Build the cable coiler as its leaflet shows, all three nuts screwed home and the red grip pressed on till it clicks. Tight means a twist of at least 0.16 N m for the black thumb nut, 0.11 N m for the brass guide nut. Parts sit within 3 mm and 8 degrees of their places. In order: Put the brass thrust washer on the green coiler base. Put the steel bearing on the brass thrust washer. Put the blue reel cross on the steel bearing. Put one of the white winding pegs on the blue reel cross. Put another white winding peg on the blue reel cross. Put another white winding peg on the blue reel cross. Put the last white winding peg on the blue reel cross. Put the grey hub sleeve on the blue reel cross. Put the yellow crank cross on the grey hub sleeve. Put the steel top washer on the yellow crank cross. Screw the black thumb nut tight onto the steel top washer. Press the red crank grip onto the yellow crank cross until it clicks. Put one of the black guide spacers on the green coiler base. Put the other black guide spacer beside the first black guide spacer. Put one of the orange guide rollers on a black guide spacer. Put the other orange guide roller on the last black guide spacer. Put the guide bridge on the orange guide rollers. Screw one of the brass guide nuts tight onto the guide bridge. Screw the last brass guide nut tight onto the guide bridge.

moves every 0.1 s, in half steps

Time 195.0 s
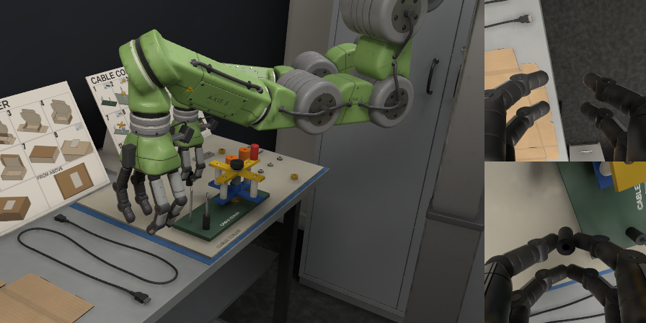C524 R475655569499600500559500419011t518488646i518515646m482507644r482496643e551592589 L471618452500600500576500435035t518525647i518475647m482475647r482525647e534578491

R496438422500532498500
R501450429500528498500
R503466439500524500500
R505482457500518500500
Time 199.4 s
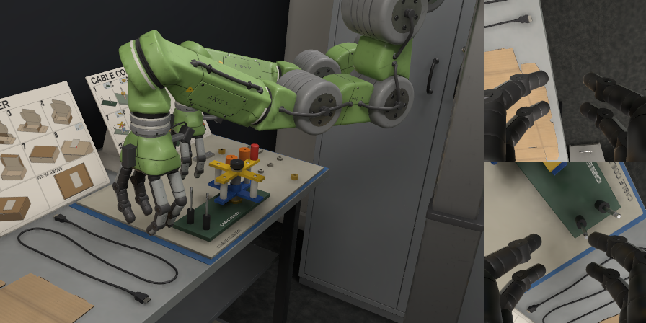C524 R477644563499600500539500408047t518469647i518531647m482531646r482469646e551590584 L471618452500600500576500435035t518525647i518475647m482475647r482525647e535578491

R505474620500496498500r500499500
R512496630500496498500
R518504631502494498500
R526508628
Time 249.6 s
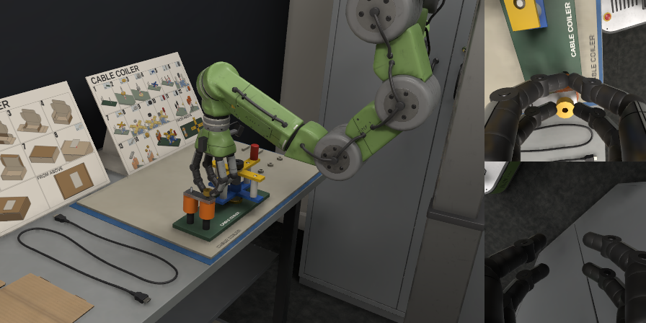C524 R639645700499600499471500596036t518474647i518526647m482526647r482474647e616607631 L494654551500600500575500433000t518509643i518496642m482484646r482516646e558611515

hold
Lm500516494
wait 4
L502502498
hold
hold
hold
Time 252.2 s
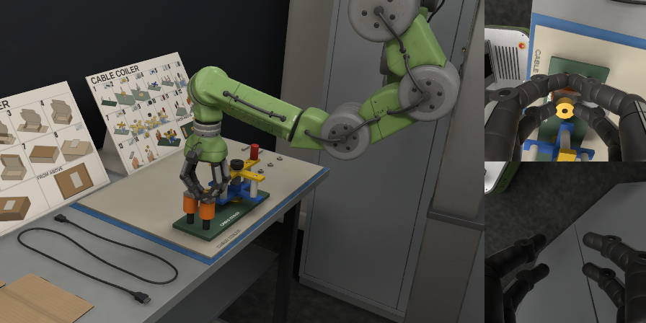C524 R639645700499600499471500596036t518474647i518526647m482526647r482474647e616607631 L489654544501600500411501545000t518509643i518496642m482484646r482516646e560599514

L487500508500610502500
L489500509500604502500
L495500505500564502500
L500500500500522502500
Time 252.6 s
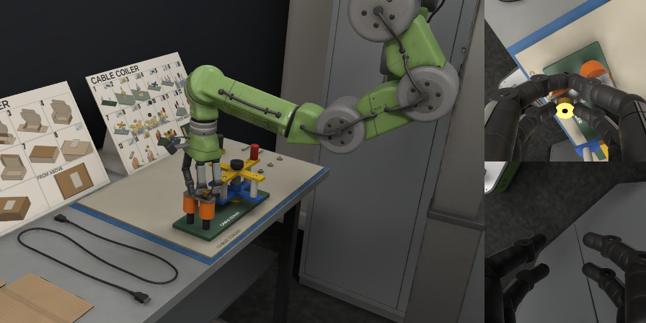C524 R639645700499600499471500596036t518474647i518526647m482526647r482474647e616607631 L487654546500600500452500588000t518509643i518496642m482485646r482516646e557597515

hold
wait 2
Lt500499500i500501499m500514495r500486495
L500498496500498500500t500505502i500493502m500505498r500495498
L501496494500484500500t500511503i500485504m500497500r500503500
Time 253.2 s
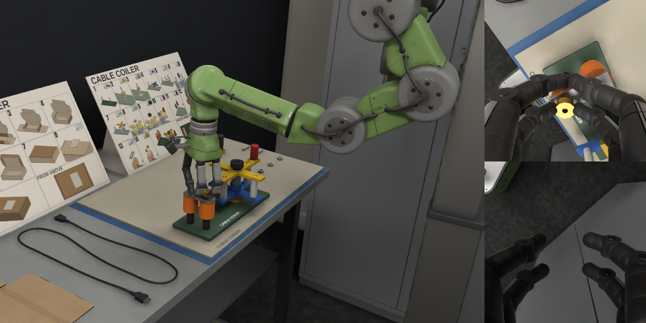C524 R639645700499600499471500596036t518474647i518526647m482526647r482474647e616607631 L487654546500600500452500588000t518510644i518495642m482485646r482516646e557597515

L503494492500466500500t500512503i500484505m500494501r500505501
L507494489502436500500i500488503m500494501r500505501
L510498487502408500500
L515500488500396500500i500498500m500498500
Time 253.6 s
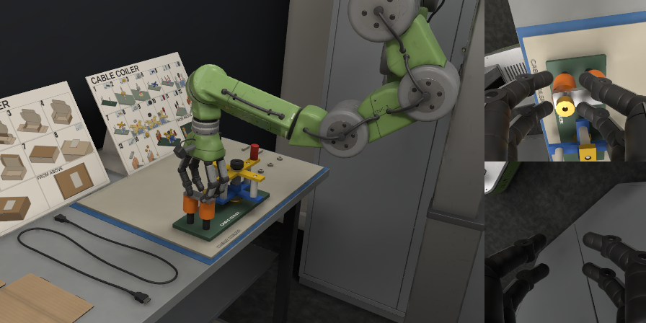C524 R639645700499600499471500596036t518474647i518526647m482526647r482474647e616607631 L488653544500600500417499556026t518521647i518479647m482479647r482521647e559599514

L517500492500394498500r500500499e511512495
L518500496500394498500r500499500e511510495
L516500498500394500500e512512497
L516500502500394500500
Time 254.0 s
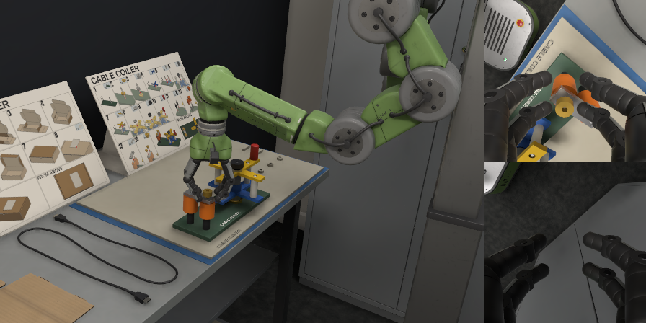C524 R639645700499600500471500596036t518474647i518526647m482526647r482474647e616607632 L492653543499600500402499479027t518522647i518479646m482478647r482521647e562602513

L517500506500394498500
L513500508502394498500
L511500511502394500500
L510500513500394500500r500501500
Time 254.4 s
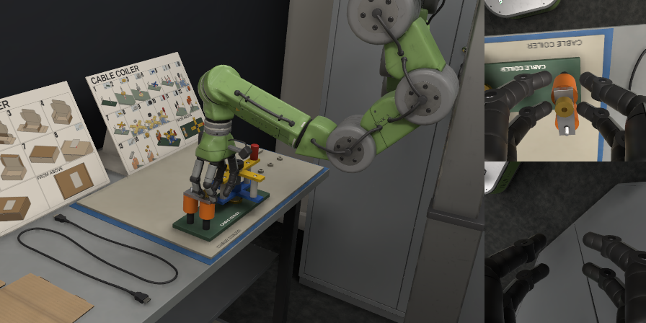C524 R639645700499600499471500596036t518474647i518526647m482526647r482474647e616607632 L495653545499600500448500415027t518522647i518479646m482478647r482521647e563606513

L506500513500394498500
L502500514502394498500
L498500514502394500500
L494500513500394500500
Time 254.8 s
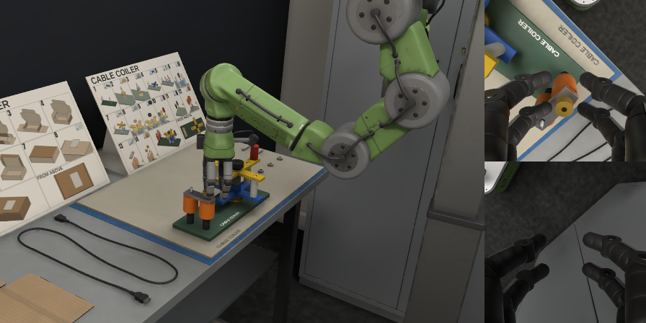C524 R639645700499600499471500596036t518474647i518526647m482526647r482474647e616607632 L496653549500600500526500403027t518522647i518479646m482478647r482522647e561610514

L492498513500394500500
L491500511500394500500
L489500507502394500500e483508510
L484502504502394500500
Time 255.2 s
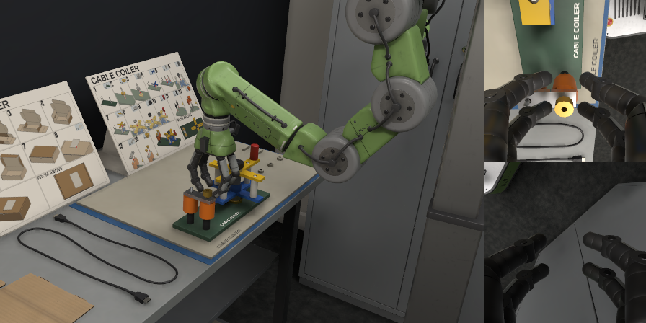C524 R639645700499600499471500596036t518474647i518526647m482526647r482474647e616607632 L493653552500600500588500452027t518522647i518479646m482478647r482522647e558613516

L484504500500402500500
L492502499500440500500
L498500496502480500500
hold
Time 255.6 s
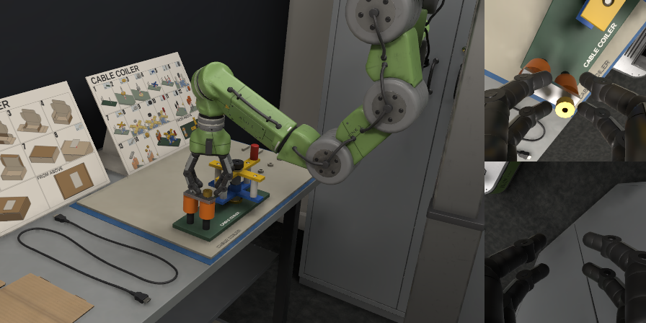C524 R639645700499600499471500596036t518474647i518526647m482526647r482474647e616607632 L491654552500600500600500498027t518522647i518479646m482478647r482522647e555615517

hold
hold
hold
Lt500494500i500505500m500506500r500494500
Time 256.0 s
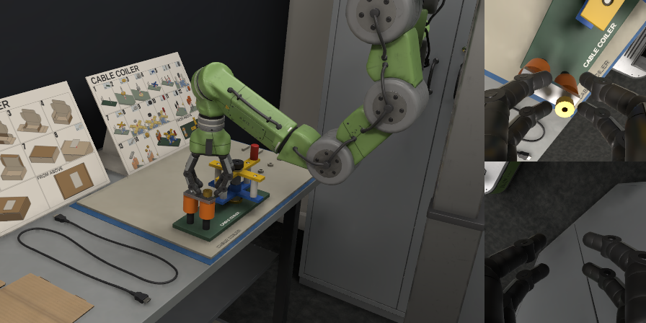C524 R639645700499600499471500596036t518474647i518526647m482526647r482474647e616607632 L491654552500600500600500497027t518521647i518479646m482478647r482522647e555615517

Lt500489500i500510500m500511500r500489500
Lt500496499i500505499m500505499r500494499
Lt500494497i500510496m500510496r500489496
Lt500492496i500513494m500516493r500483493
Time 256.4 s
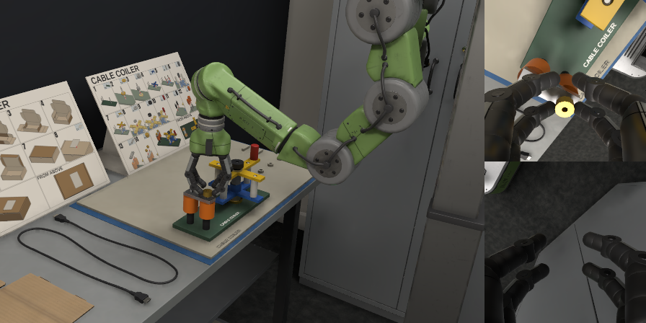C524 R639645700499600499471500596036t518474647i518526647m482526647r482474647e616607632 L491654552500600500600500497008t518512645i518489644m482483646r482516647e555615517

Li500513495r500483493
L500498500500502500500t500495498i500508497r500484493
L502498500500504500500i500504499
L504498500500516502500
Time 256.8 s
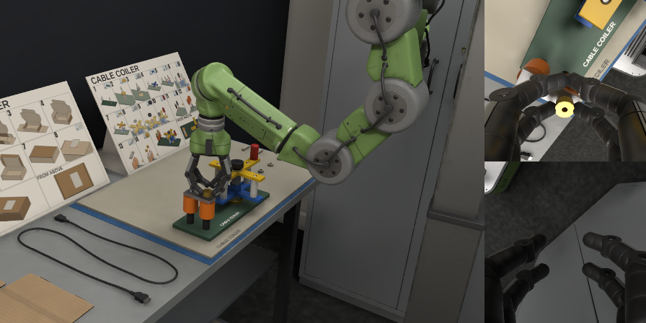C524 R639645700499600500471500596036t518474647i518526647m482526647r482474647e616607632 L491654552500600500600500494000t518508643i518495642m482484646r482516646e555615517

L506498499500534502500
L512498497500564500500
L515498494500592500500
L517498490500604500500
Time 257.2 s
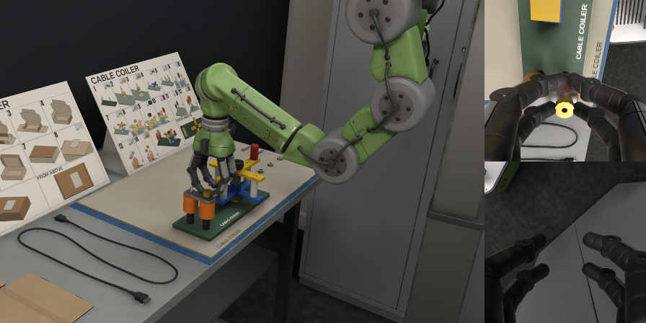C524 R639645700499600499471500596036t518474647i518526647m482526647r482474647e616607632 L494654551500600500582500443000t518508643i518495642m482484646r482515646e558613516

R502498498 L515498488500606500500
L510498485500606500500i500503498
L508498483500606500500
L506498481500606502500e515480492
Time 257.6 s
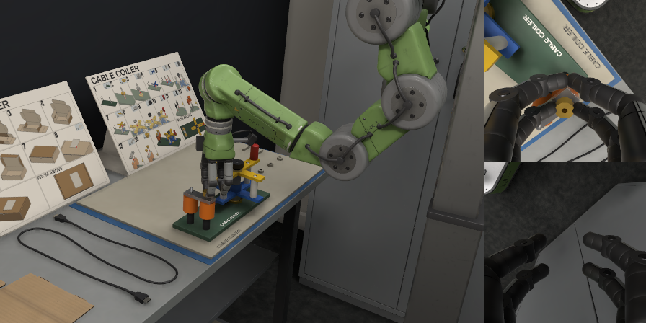C524 R639645700499600499471500596036t518474647i518526647m482526647r482474647e616607632 L496654549500600500515500401000t518508643i518495642m482484646r482515646e561610514

L502500480500606502500
L498500480498606500500
L496498482498606500500
L492498483500606502500
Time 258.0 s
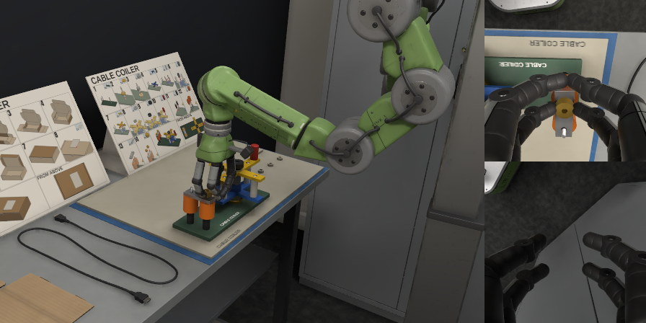C524 R639645700499600499471500596036t518474647i518526647m482526647r482474647e616607632 L495654545500600500439500421000t518508643i518495642m482484646r482515646e563606513

L490498485500606502500
L486498488500606502500
L485498490500606500500
L485498494498606500500
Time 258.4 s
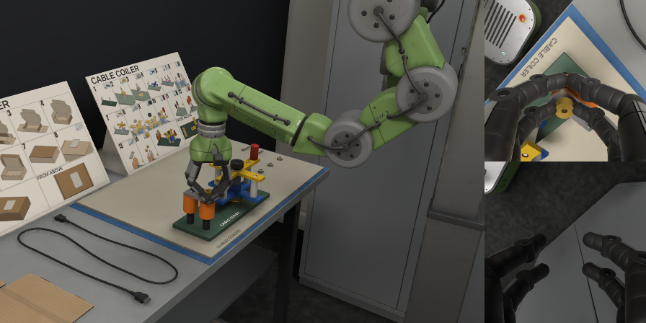C524 R639645700499600499471500596036t518474647i518526647m482526647r482474647e616607632 L491654543501600500401501489000t518508643i518495642m482484646r482515646e561603513

L486498498500606502500
L486498500500606502500
L486500504500606502500m500515494
L489498507500606502500
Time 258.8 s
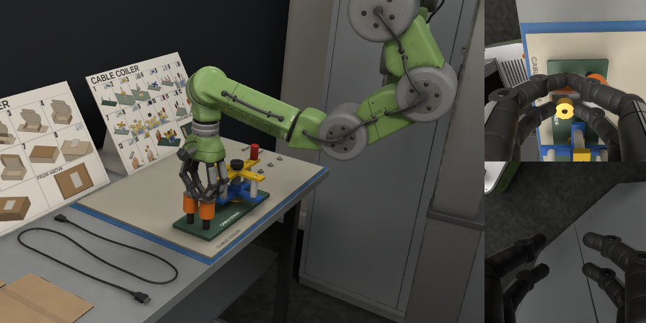C524 R639645700499600499471500596036t518474647i518526647m482526647r482474647e616607632 L488654544500600500424500564000t518508643i518495642m482484646r482516646e559600514

L491498509500600502500
L497498504500562500500
L500498500
hold
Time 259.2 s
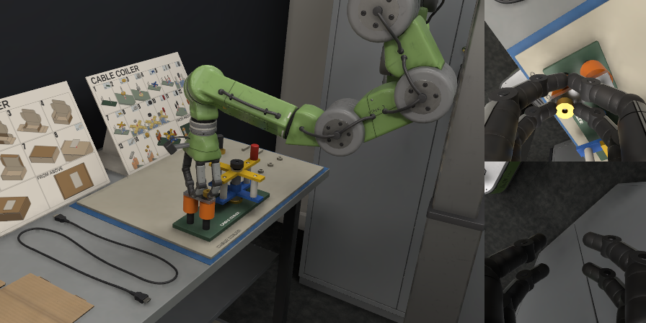C524 R639645700499600499471500596036t518474647i518526647m482526647r482474647e616607632 L487654546500600499453501588000t518508643i518495642m482484646r482516646e557598515

L502498498502500500500
hold
hold
hold
L502498496500496500500t500500499i500501500m500512495r500487495
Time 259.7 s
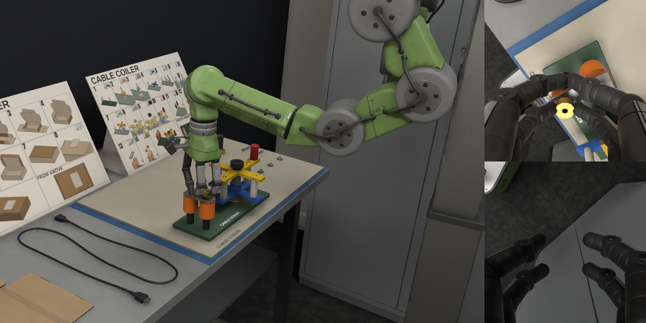C524 R639645700499600499471500596036t518474647i518526647m482526647r482474647e616607632 L487654546500600500453500588000t518508643i518495642m482484646r482516646e557598515

L503496494500484500500t500506501i500493502m500504498r500496498
L505494491500466500500t500512503i500485504m500496500r500504500
L509494489500434500500t500512503i500484504m500494500r500505500
Re500502500 L510496487500408500500m500494501r500505500e513500494
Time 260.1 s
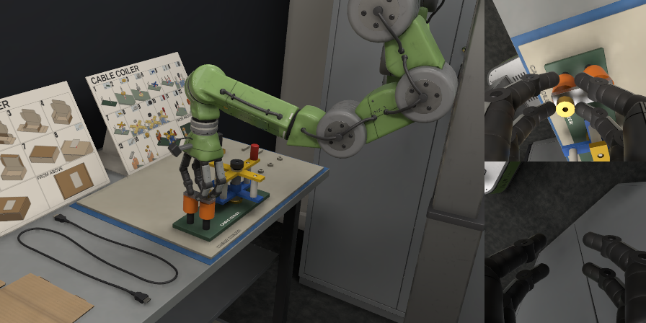C524 R639645700499600499471500596036t518474647i518526647m482526647r482474647e616607632 L488653544500600500430500571019t518519646i518484645m482481646r482519646e558599514

L515500488500396500500
L517500492500394500500m500499500r500501500
L518500496502394500500
L516500498502394500500
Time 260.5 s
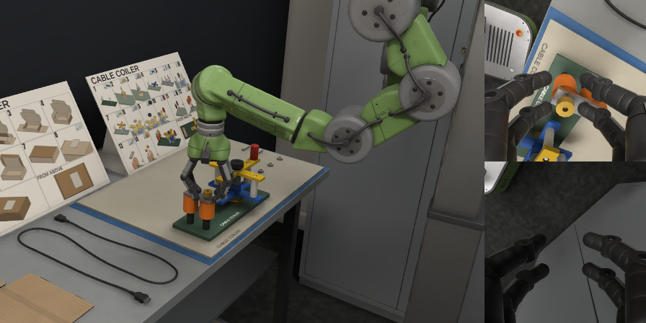C524 R639645700499600499471500596036t518474647i518526647m482526647r482474647e616607632 L491653543499600500400499499027t518522646i518479646m482478646r482522646e562601513

L516500502500394498500
L517500506500394498500
L513500508500396500500
L511500509500394500500
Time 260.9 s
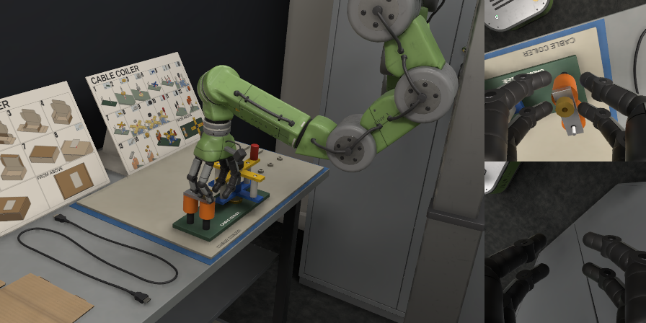C524 R639645700499600499471500596036t518474647i518526647m482526647r482474647e616607632 L494653544499600500432499427027t518522646i518478646m482479646r482522646e563605513

L510500513502394498500
L506500515502394498500
L502500514500394500500
L498500514500394500500
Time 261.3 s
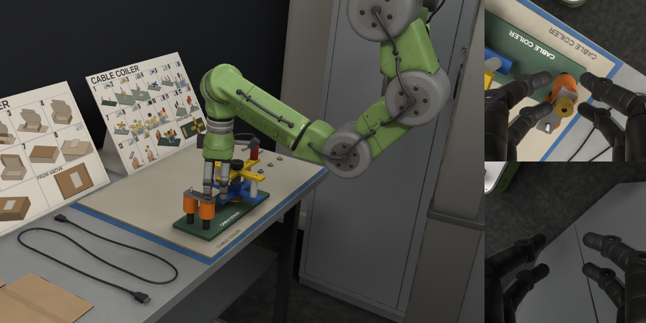C524 R639645700499600499471500596036t518474647i518526647m482526647r482474647e616607632 L496653548500600499506500400027t518522646i518478646m482479646r482522646e562609513

L495500513502394500500
L492498513502394500500
L489498511502394500500
L487500508500394500500
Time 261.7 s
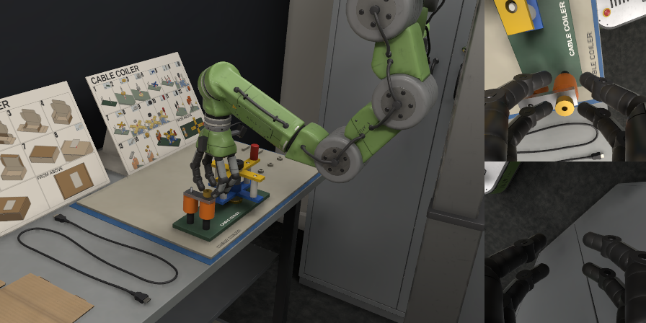C524 R639645700499600499471500596036t518474647i518526647m482526647r482474647e616607632 L494653551500600500576500436027t518522646i518478646m482479646r482522646e558613515

L486502504500396500500
L486504500502402500500
L492504497502438500500
L498500498
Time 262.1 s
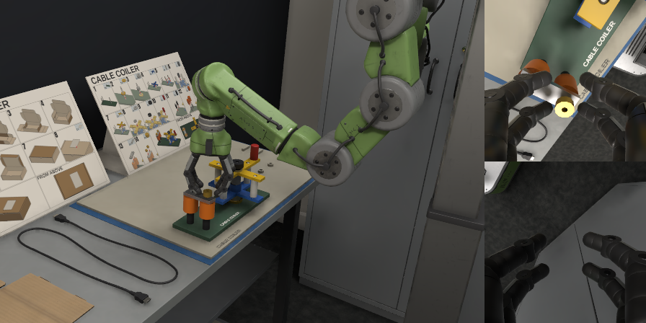C524 R639645700499600499471500596036t518474647i518526647m482526647r482474647e616607632 L491654552500600500600500496027t518522646i518478646m482479646r482522646e555615517

L500498498500498500500
hold
Lt500498500i500502500m500502500r500498500
Lt500492500i500508500m500508500r500492500
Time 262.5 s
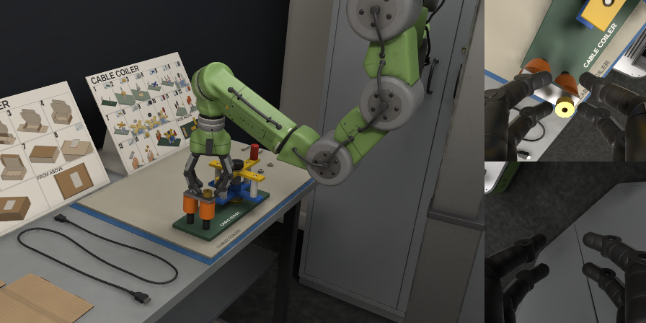C524 R639645700499600499471500596036t518474647i518526647m482526647r482474647e616607632 L491654552500600500600500498025t518521646i518479646m482479646r482521646e555615517

Lt500496500i500503500m500502500r500497500
Lt500496499i500507498m500506498r500493498
Lt500494497i500511496m500512496r500489496
L502500496500502500500t500491496i500515494m500516494r500484494
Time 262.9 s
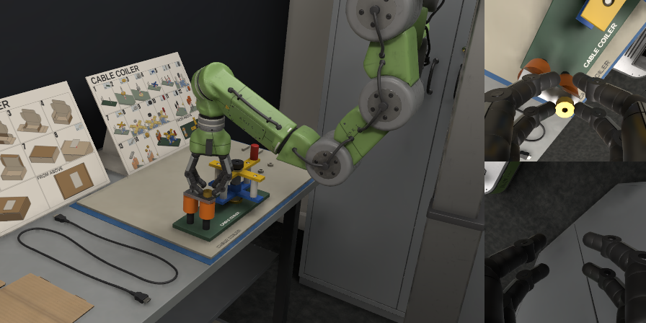C524 R639645700499600499471500596036t518474647i518526647m482526647r482474647e616607632 L491654552500600500600500497007t518513645i518490644m482483646r482517646e555615517

hold
Li500506497m500515494
L502498498500502500500i500502499
L504498498500516500500
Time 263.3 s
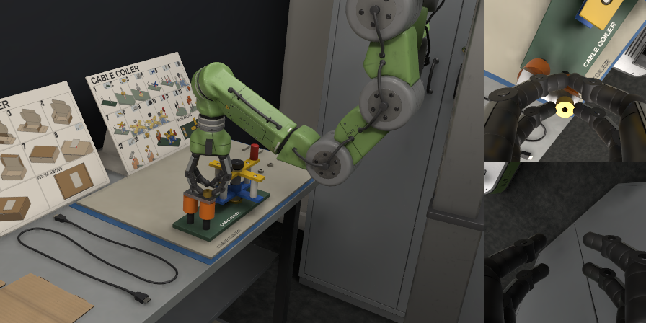C524 R639645700499600499471500596036t518474647i518526647m482526647r482474647e616607632 L491654552500600500600500494000t518509643i518496641m482484646r482516646e555615517

L508498497500534500500
L512498497500564500500
L515500494500592500500
L517500490502604500500
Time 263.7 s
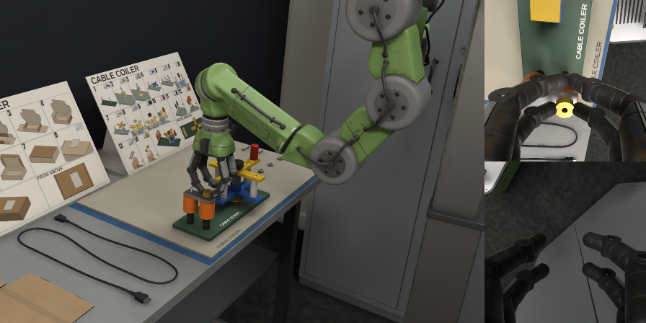C524 R639645700499600499471500596036t518474647i518526647m482526647r482474647e616607632 L494654551500600500582500443000t518509643i518496641m482484646r482516646e557614516

L514500486500606500500
L512500482500606500500
L510500483500606500500
L506500481500606500500
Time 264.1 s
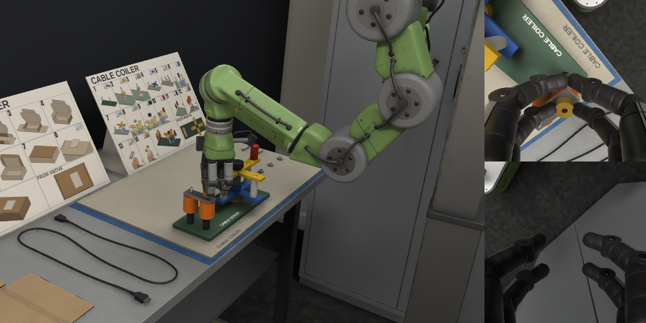C524 R639645700499600499471500596036t518474647i518526647m482526647r482474647e616607632 L496654549500600500515500401000t518509643i518496641m482484646r482515646e561612514

L504500479500606500500
L500500480500606500500
L496500480500606500500
L492500483500606502500
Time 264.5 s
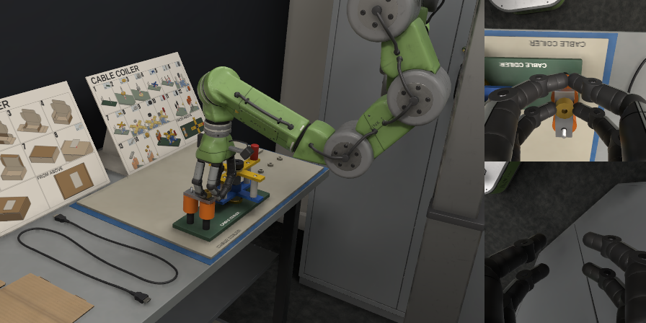C524 R639645700499600499471500596036t518474647i518526647m482526647r482474647e616607632 L495654545500600500439500421000t518509643i518496641m482484646r482515646e563608513

L490500485498606502500
L488498487498606500500
L485498490500604500500
L485500494500604502500
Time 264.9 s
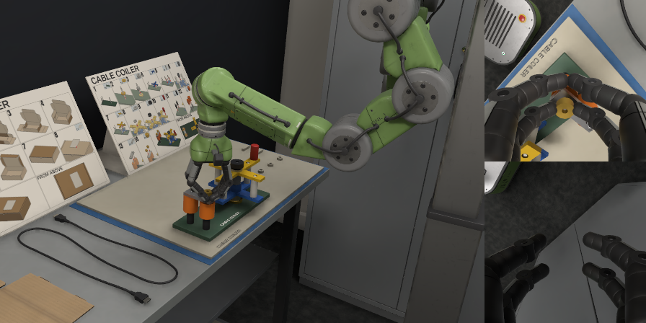C524 R639645700499600499471500596036t518474647i518526647m482526647r482474647e616607632 L492654543500600500401500489000t518509643i518496641m482484645r482516646e561605513

L485500496500606502500
L484500500500608500500
L484500504500606500500
L489498507500606502500
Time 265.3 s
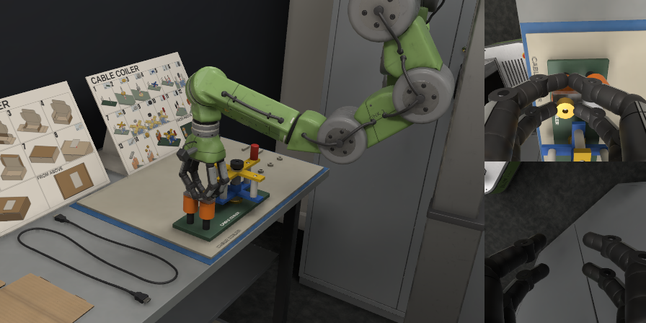C524 R639645700499600499471500596036t518474647i518526647m482526647r482474647e616607632 L488654544500600500424500565000t518509643i518496641m482485645r482516646e558602514

L491498509500598502500
L497500504500562500500
hold
hold
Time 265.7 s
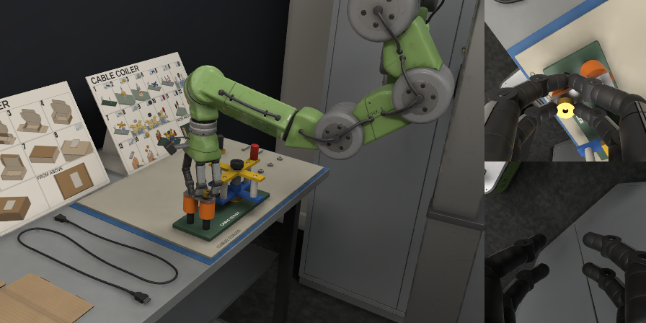C524 R639645700499600499471500596036t518474647i518526647m482526647r482474647e616607632 L487654546500600500453500588000t518509643i518496641m482485645r482516646e557600515

hold
Lm500513495
L502498498500496500500t500502501i500497501m500508497r500491496
L503496496500484500500t500508503i500489504m500499500r500499499
L505494491500466500500t500512504i500484505m500494501r500505501
